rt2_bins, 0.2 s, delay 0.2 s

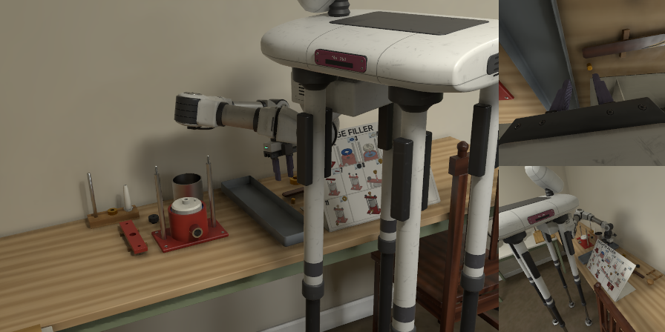R 536 -156 101, -16 4 -99, -16 -99 -2, 40. Base. Camera -789 1124 894, 70 -60 -38, -66 -75 -5

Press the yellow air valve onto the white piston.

0 126 128 116 129 128 126 163 128 128 128
